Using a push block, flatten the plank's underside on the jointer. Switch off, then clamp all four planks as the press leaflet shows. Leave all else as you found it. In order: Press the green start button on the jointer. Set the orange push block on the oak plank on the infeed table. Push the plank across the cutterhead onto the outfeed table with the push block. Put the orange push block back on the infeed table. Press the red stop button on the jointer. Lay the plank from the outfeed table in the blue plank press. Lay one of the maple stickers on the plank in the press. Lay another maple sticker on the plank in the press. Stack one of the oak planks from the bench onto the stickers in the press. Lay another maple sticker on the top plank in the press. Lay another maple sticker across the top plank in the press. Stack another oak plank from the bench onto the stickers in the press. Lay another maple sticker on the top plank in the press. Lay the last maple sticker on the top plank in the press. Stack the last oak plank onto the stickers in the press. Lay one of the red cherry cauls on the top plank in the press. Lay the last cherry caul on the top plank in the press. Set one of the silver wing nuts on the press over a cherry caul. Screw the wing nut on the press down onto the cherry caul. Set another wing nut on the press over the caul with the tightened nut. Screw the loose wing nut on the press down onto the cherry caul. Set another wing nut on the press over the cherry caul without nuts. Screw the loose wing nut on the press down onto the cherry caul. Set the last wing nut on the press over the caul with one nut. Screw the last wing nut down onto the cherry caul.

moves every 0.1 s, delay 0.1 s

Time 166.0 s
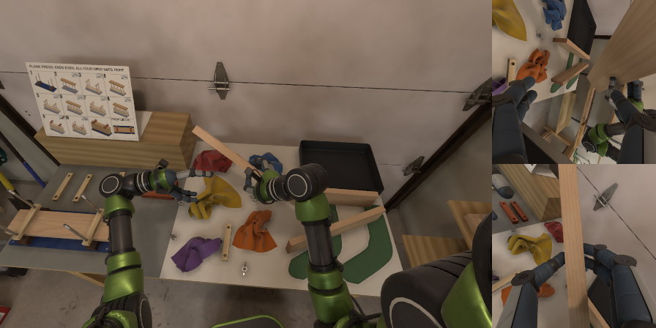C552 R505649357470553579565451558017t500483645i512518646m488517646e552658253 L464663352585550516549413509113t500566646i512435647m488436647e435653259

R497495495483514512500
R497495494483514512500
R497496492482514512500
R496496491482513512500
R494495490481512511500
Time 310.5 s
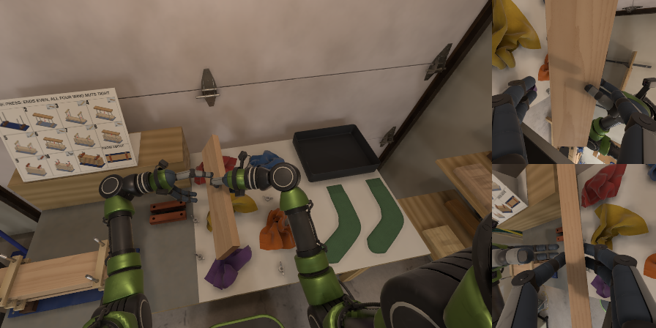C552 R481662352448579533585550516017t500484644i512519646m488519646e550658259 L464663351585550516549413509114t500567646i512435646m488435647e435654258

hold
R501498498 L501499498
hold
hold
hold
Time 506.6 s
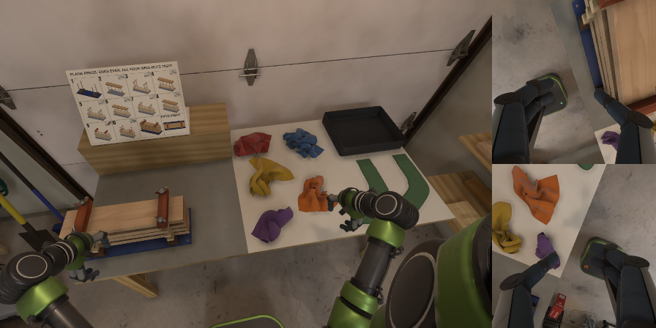C552 R576681335497599514558513420046t500468645i512531646m488531647e547657243 L393681302497599514525487596060t500539645i512463646m488462646e452657225

hold
hold
hold
hold
hold
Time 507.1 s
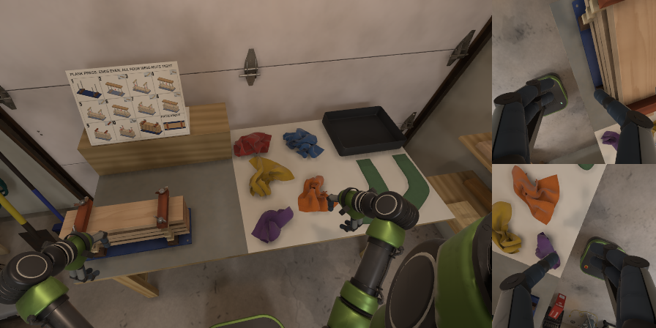C552 R576681335497599514558513420046t500468645i512531646m488531647e547657243 L393681302497599514525487596060t500539645i512463646m488462646e452657225

done
